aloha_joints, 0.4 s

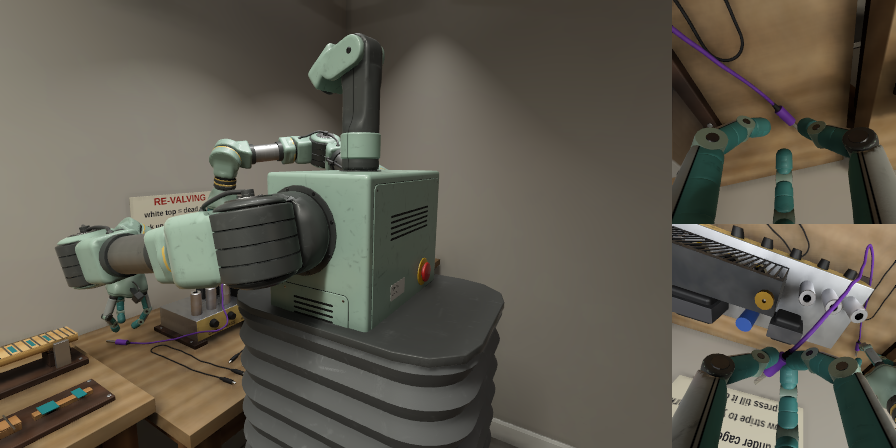R joints 114 28 -108 93 -111 95 136, 575 -152 261, 23 -5 -97, 22 98 0, 6, tips 0 -14 145, 7 7 143, -3 8 143. L joints 79 10 -83 54 -143 98 122, 669 91 64, 19 6 -98, -30 96 0, 32, tips 0 24 147, 21 -12 146, -21 -12 147. Torso joints 421. Base. Camera -267 516 482, 54 -82 -17, -83 -55 1
[1.372, 0.169, -1.448, 0.944, -2.489, 1.718, 2.129, 0.22, 0.000, 0.024, 0.147, 0.021, -0.012, 0.146, -0.021, -0.012, 0.147, 1.995, 0.496, -1.887, 1.623, -1.942, 1.654, 2.374, 0.04, 0.000, -0.014, 0.145, 0.007, 0.007, 0.143, -0.003, 0.008, 0.143, 0.421, 0.000, 0.000, 0.000]

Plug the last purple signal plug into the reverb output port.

[1.328, 0.116, -1.491, 0.850, -2.503, 1.617, 2.281, 0.22, 0.000, 0.024, 0.147, 0.021, -0.012, 0.146, -0.021, -0.012, 0.146, 1.995, 0.496, -1.887, 1.622, -1.941, 1.655, 2.373, 0.13, 0.000, 0.010, 0.130, -0.017, -0.009, 0.123, 0.018, -0.011, 0.122, 0.421, 0.000, 0.000, 0.000]
